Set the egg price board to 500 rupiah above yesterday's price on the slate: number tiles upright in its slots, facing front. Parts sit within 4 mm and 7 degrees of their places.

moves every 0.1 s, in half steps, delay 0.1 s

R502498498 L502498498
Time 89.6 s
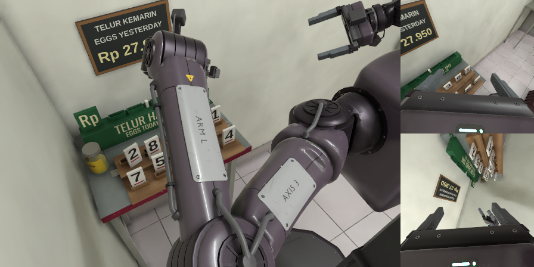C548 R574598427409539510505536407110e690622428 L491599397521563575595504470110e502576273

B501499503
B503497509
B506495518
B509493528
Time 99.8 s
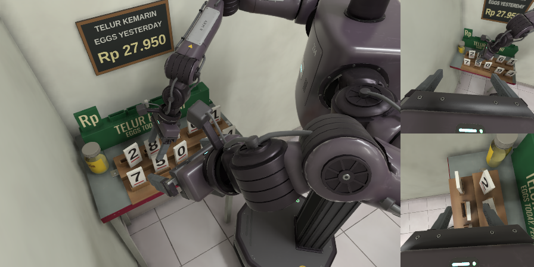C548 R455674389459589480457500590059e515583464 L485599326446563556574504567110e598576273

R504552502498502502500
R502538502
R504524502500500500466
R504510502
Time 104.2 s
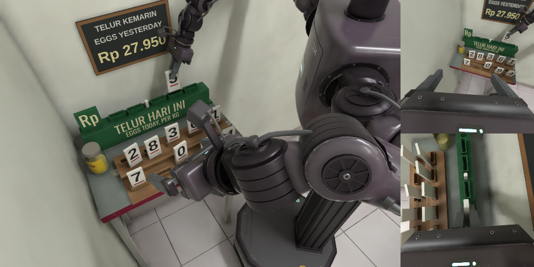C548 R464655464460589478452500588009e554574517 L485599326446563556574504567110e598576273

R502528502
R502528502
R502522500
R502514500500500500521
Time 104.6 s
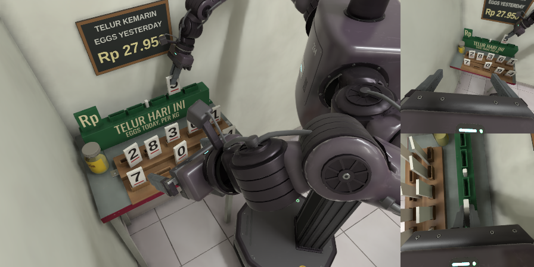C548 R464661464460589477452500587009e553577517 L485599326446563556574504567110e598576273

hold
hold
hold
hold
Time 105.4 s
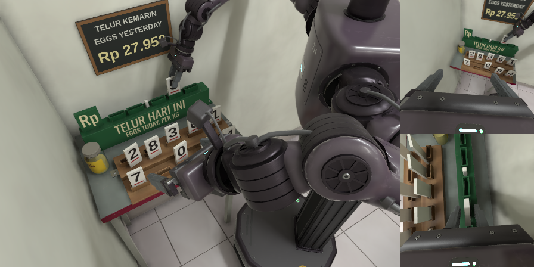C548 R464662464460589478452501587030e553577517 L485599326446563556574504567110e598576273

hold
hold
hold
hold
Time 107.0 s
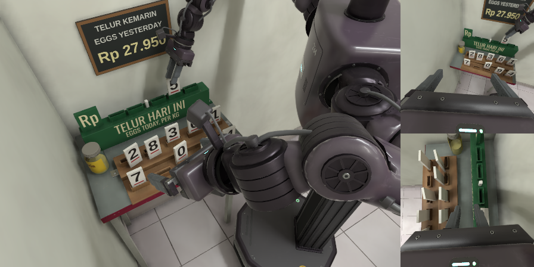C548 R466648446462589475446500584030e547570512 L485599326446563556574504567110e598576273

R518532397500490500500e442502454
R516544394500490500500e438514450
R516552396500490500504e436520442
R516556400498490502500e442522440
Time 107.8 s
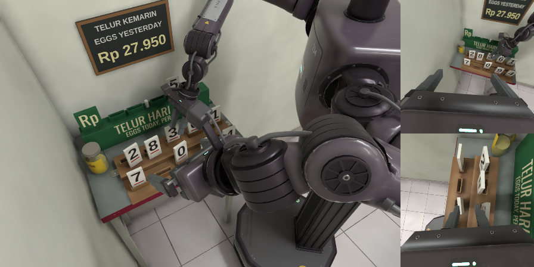C548 R472669403466589471434500575034e523578487 L485599326446563556574504567110e598576273

R507522472498498502500
R502510488
hold
R502498502500500500500
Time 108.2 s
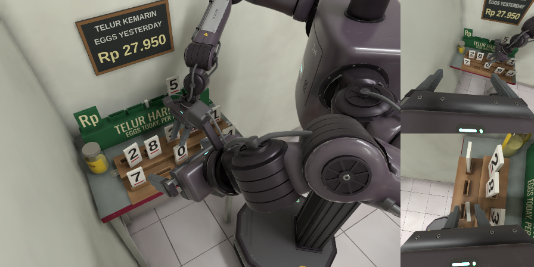C548 R473673399466589470434500575034e522580485 L485599326446563556574504567110e598576273

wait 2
R502506502
R504516502
R504526504e494512492
R502534504e492514488
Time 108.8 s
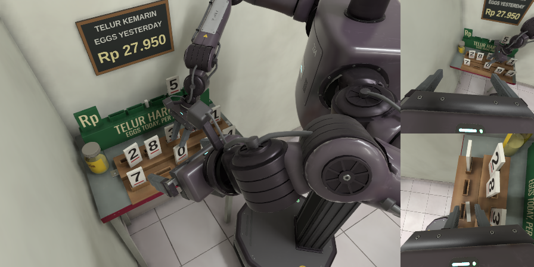C548 R473675399466589470434500575034e521582484 L485599326446563556574504567110e598576273

R502540502
R504540502
R502530502
R504520502
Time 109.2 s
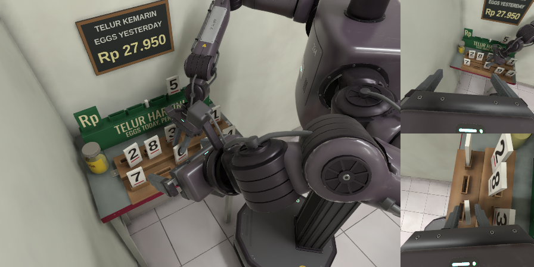C548 R473684400466589470434500575034e520587483 L485599326446563556574504567110e598576273

hold
hold
R502498502500500500466
hold
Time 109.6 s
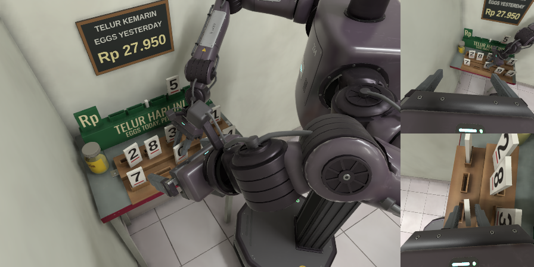C548 R473686400466589470434500575034e520587483 L485599326446563556574504567110e598576273

hold
hold
hold
hold
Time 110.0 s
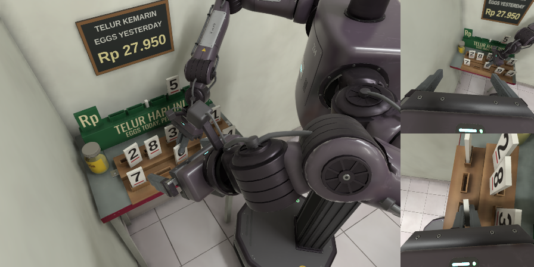C548 R473686400466589470434500575009e520587483 L485599326446563556574504567110e598576273

R502496500
R502482502
R502464502
R502442502e504462502
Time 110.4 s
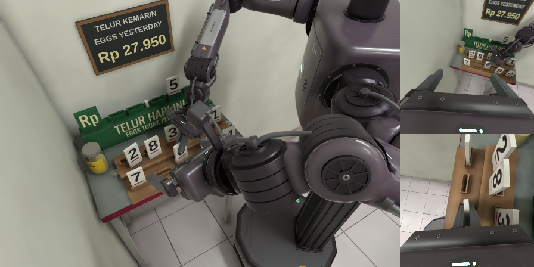C548 R473682400466589470434500575009e521586483 L485599326446563556574504567110e598576273

R502422502
R504408510
R505406520500502500500
R507414538e529454533
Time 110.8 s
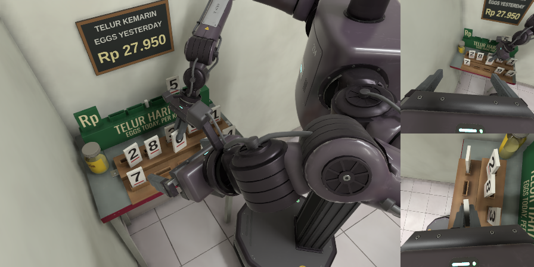C548 R473663402466589470434500575009e524575487 L485599326446563556574504567110e598576273

R508428554500504500500e536460543
R509450572500506500500e542476552
R511474584500508500500e546492558
R511490596500510500500e554504564
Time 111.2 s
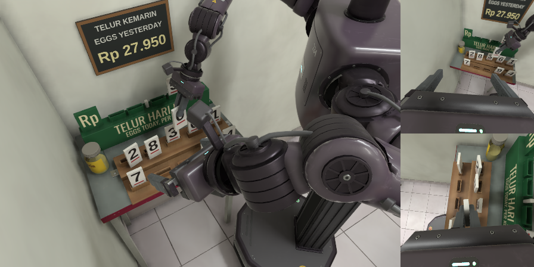C548 R475652417464589472437500578009e534569499 L485599326446563556574504567110e598576273

R512498602500510500500e560506562
R514500607500508500500e568510562
R512498608500508500500e572514559
R512500608500510500500e572514551
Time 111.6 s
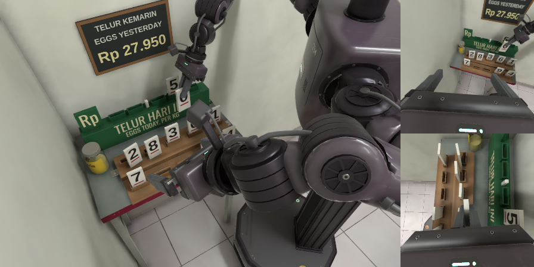C548 R477652440463589474443500582009e549571514 L485599326446563556574504567110e598576273

R514500607500510500500
R513498599500508500500
R511500590502508500500
R509498578502508500500
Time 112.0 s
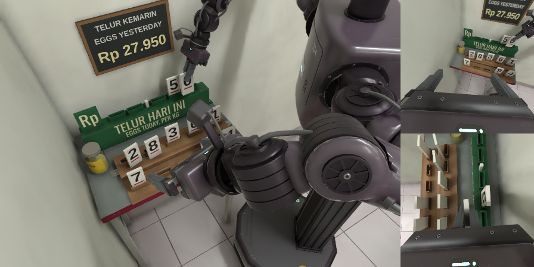C548 R479652462461589477449500586009e565576522 L485599326446563556574504567110e598576273

R508498562500506500500
R506498544
R505498528500502500500
R504498512
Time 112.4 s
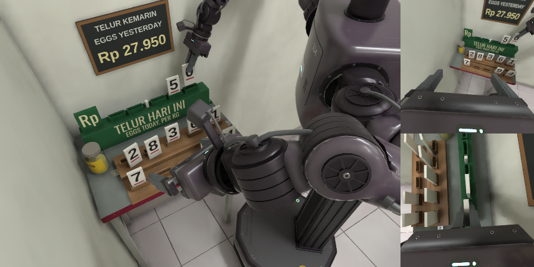C548 R480652473460589477451500587009e572579525 L485599326446563556574504567110e598576273

hold
hold
R502506500
R502512500
R502520500
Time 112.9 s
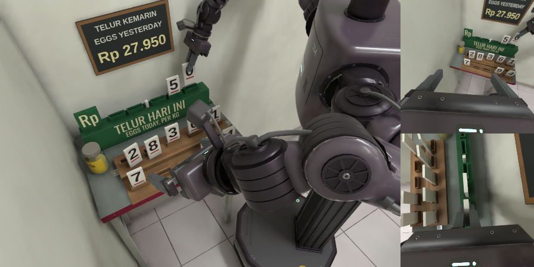C548 R480653473460589478451500587009e572579525 L485599326446563556574504567110e598576273

R502526500e492500498
R502530500e492498498
R502528500
R502522500
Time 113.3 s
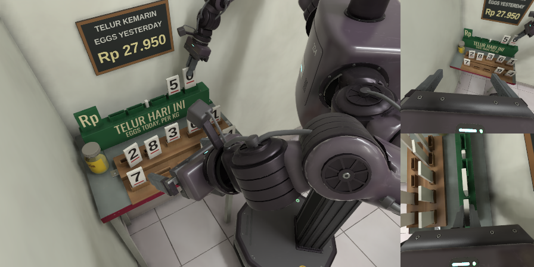C548 R480659473460589478451500587009e571579525 L485599326446563556574504567110e598576273

R504516500500500500521
hold
hold
hold
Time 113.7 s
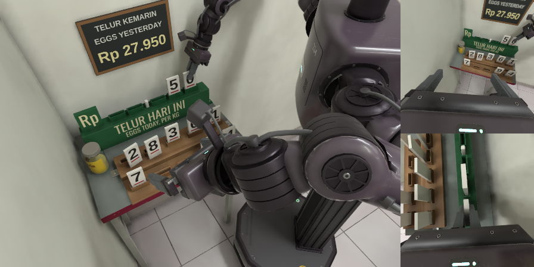C548 R480662473460589478451500587017e570580525 L485599326446563556574504567110e598576273

hold
hold
hold
hold
R502484502
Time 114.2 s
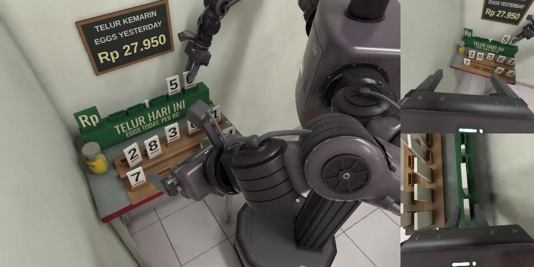C548 R480662473460589478451500587030e570580525 L485599326446563556574504567110e598576273

R502468502
R502452500
R504442498
R508448490
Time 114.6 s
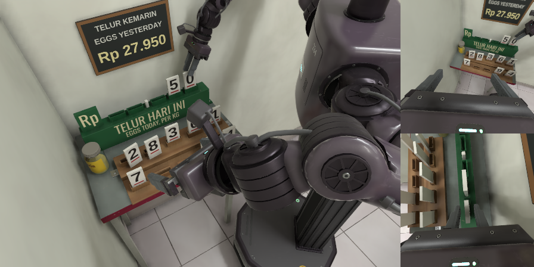C548 R480652473460589478451500587030e572578525 L485599326446563556574504567110e598576273

R515460481502500498500
R525478465504500494500
R536494449506500490500
R546504436508500486500e457466480
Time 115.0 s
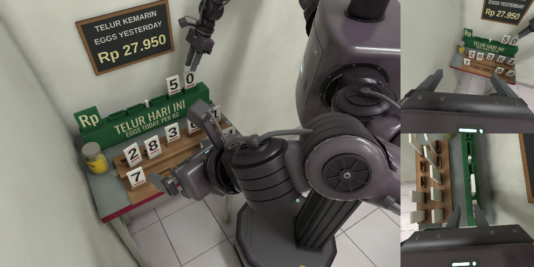C548 R485647465464591480452500587030e569575524 L485599326446563556574504567110e598576273

R555508424509500482500
R559522416509500482500
R563536414509498482500
R565546412509498482500
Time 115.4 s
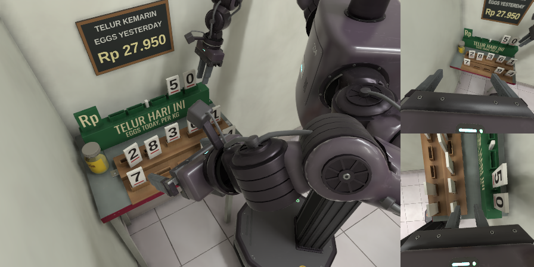C548 R498652447476596487451500587030e555569516 L485599326446563556574504567110e598576273

R563554412511500482504
R559558416509500482500e405496421
R557556422509500484500
R550552434506500486500
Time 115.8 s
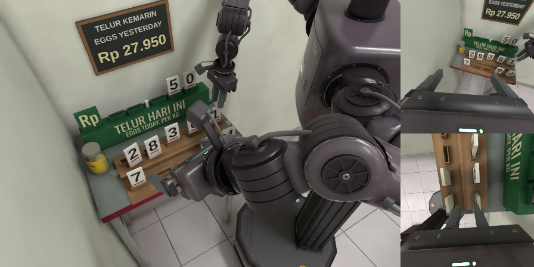C548 R511665429489599495451499587030e534568499 L485599326446563556574504567110e598576273

R542546445504500488500
R531534463504500492500
R521522477
R510510490
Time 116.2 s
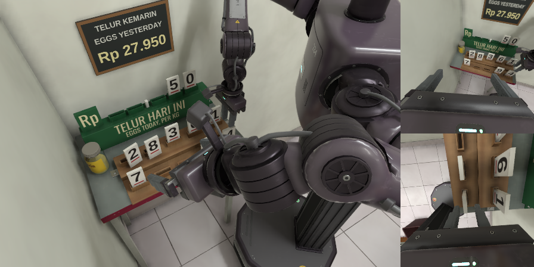C548 R517673419496600498451499587034e524573487 L485599326446563556574504567110e598576273

hold
hold
hold
R502506502
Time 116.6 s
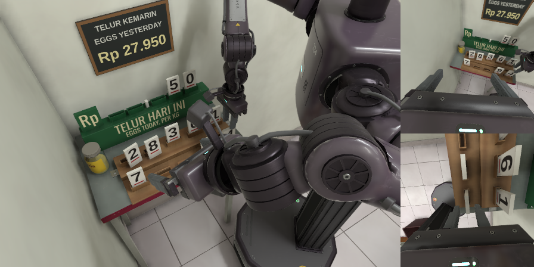C548 R518673419495600498451499587034e524573487 L485599326446563556574504567110e598576273

R502516500
R502528500
R502536502
R502540504e492520494
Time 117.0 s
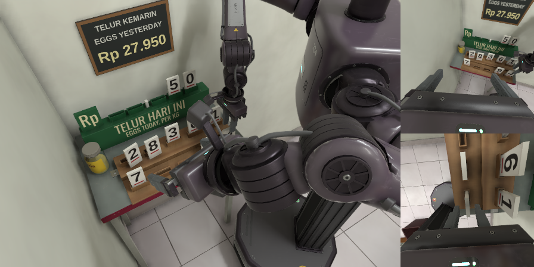C548 R518679419496600498451499587034e523577486 L485599326446563556574504567110e598576273

R504540502e492520494
R504530500e494518496
R504520502500500500466e496512496
R502510502
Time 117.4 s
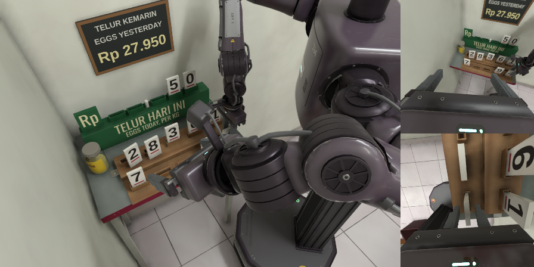C548 R518686419496600498451500587034e522580484 L485599326446563556574504567110e598576273

hold
hold
hold
hold
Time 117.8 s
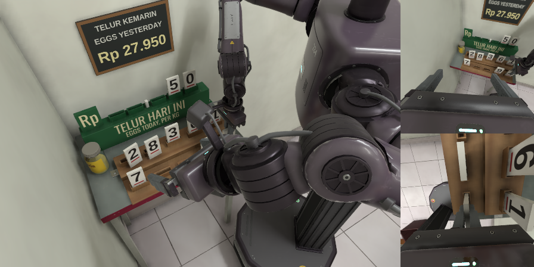C548 R518687419496600498451500587009e522581484 L485599326446563556574504567110e598576273

R502496502
R502482502
R502462500
R502436500
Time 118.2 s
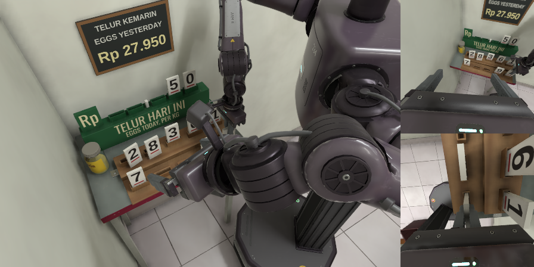C548 R518682419496600498451500587009e522578485 L485599326446563556574504567110e598576273

R502416502
R494404508e525442519
R482402513e529442519
R465414521e531454523
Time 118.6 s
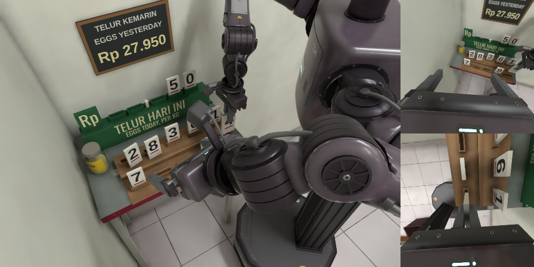C548 R515662420495600498451500587009e528567490 L485599326446563556574504567110e598576273

R451434530e527468521
R437460538e521478517
R422482543e516474505
R414494549500500500500e508480498
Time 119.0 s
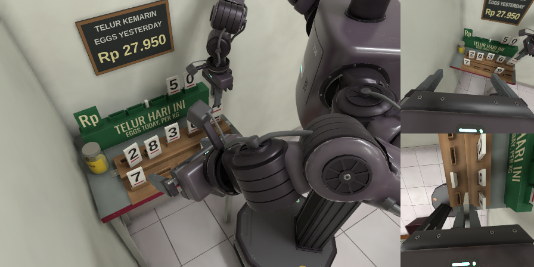C548 R501653428496600498451500587009e533560493 L485599326446563556574504567110e598576273

R408498553e500494496
R404500557e492504492
R404498557e487506486
R406498555e483506479
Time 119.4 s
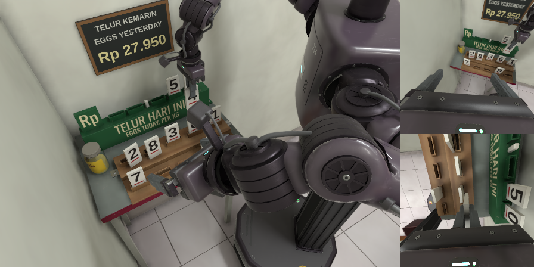C548 R479652440497600498451500587009e532560492 L485599326446563556574504567110e598576273

R408500553
R414498551
R422498545
R433500540
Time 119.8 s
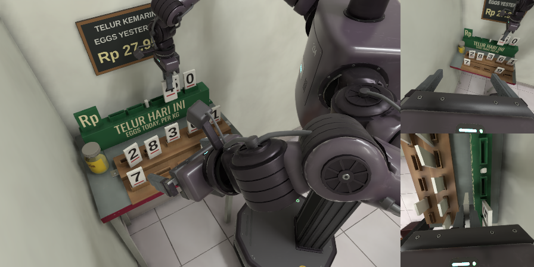C548 R460653450497600498451500587009e527562485 L485599326446563556574504567110e598576273

R445498534
R463498523
R479498515
R492498508
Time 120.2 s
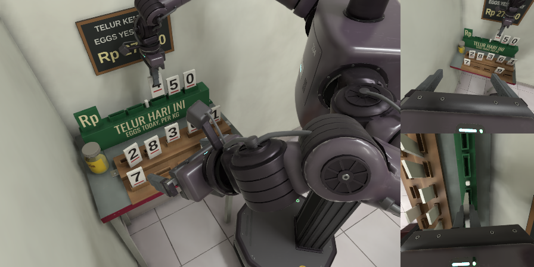C548 R450653456496600498451500587009e523565479 L485599326446563556574504567110e598576273

hold
R504498502
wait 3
R504500502
hold
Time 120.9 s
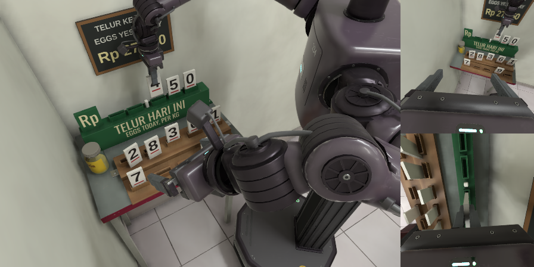C548 R449652456496600498451500587009e523565479 L485599326446563556574504567110e598576273

hold
hold
R504504502
R504512502
R504520502
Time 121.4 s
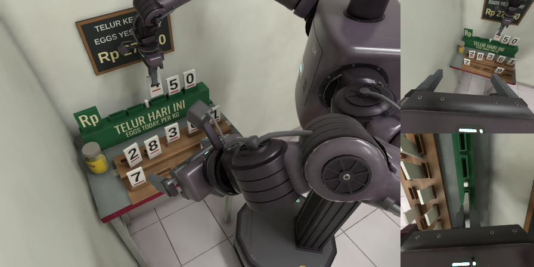C548 R450654456496600498451500587009e523566479 L485599326446563556574504567110e598576273

R504526502
R504528502
R504528502
R502522502
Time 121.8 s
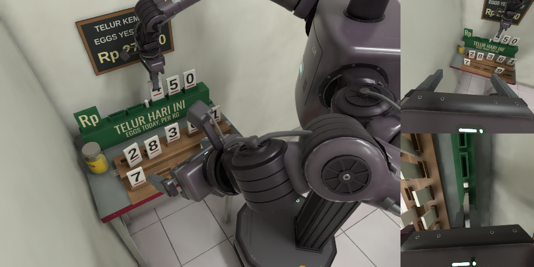C548 R450660456496600498451500587009e522569480 L485599326446563556574504567110e598576273

R504514502498500502521
R504506502
R504502502500500500500
hold
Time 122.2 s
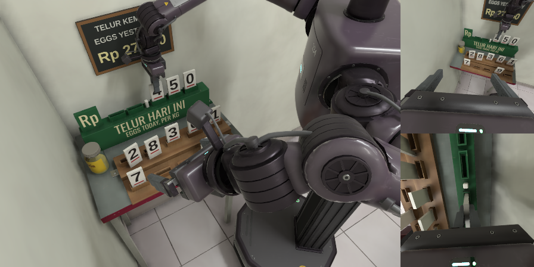C548 R450662456495600497451500587009e522570481 L485599326446563556574504567110e598576273

hold
hold
hold
hold
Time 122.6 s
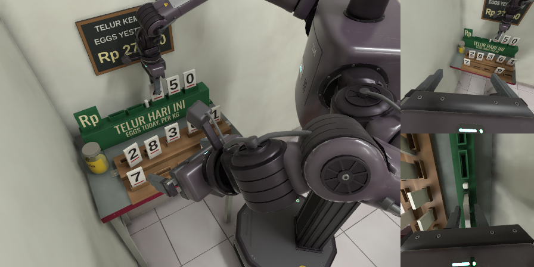C548 R450663456496600497451500587030e522571480 L485599326446563556574504567110e598576273

hold
R502482502
R502466502
R502450500
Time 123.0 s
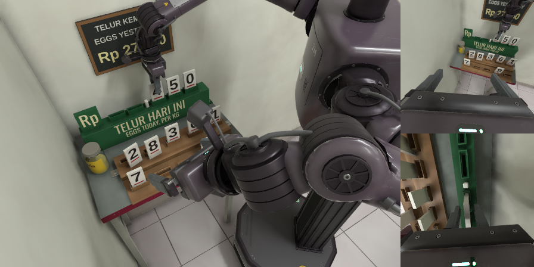C548 R450660456496600498451500587030e522569480 L485599326446563556574504567110e598576273

R504442496
R505446484498498502500
R503462468498498506500e504480492
R500480442494496512500e504490500
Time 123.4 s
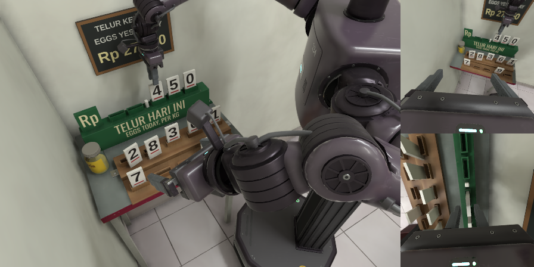C548 R450649454494600497450500587030e524563480 L485599326446563556574504567110e598576273

R499496420489494518500e504500508
R499516404487494520500e498516508
R500530392485494521504e490526500
R498544388485494521500e484534491
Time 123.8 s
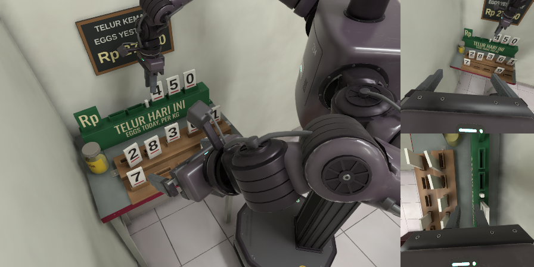C548 R449650434482598489447500585030e524566481 L485599326446563556574504567110e598576273

R498554390485492521500e481542485
R500556400485492521500e481546483
R501552414487494520500e481546479
R502540438490496514500e485536481
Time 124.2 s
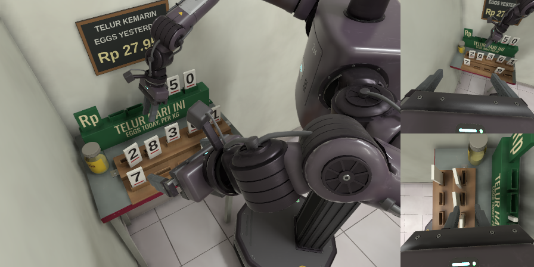C548 R448662411468592477443500582034e520575478 L485599326446563556574504567110e598576273

R501528460494498508500
R503514484
R504504496
R502498502
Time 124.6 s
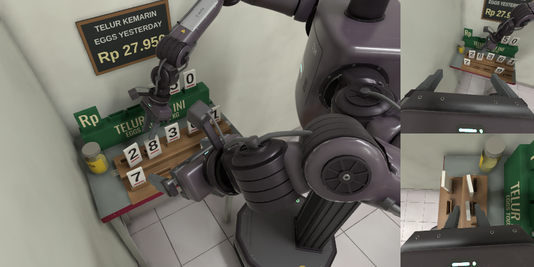C548 R448667403463589474442500581034e518578476 L485599326446563556574504567110e598576273

hold
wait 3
R502496502
hold
R502498502
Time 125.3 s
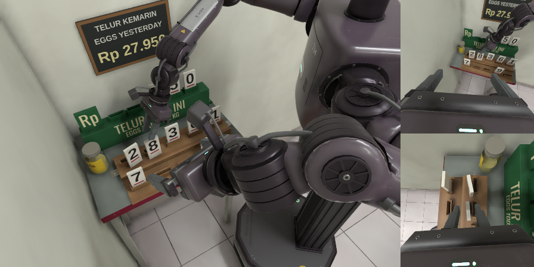C548 R448667403463589474442500581034e518578476 L485599326446563556574504567110e598576273

hold
hold
R502506502
R502516502
R504528502
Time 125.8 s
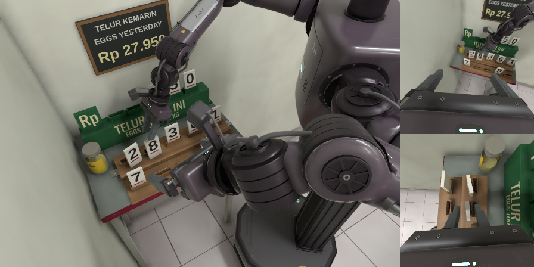C548 R448669403463589474442500581034e518579475 L485599326446563556574504567110e598576273

R504536502
R502540502
R502538502
R504532502
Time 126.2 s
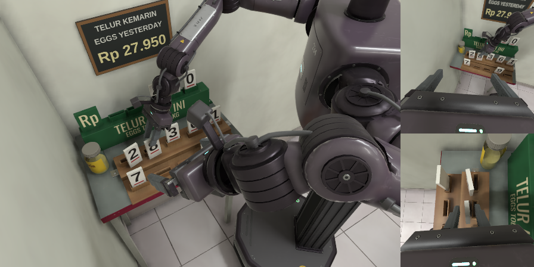C548 R448678403464589474442500581034e517584474 L485599326446563556574504567110e598576273

R502520502500500502466
R502508502
Re498494492
hold
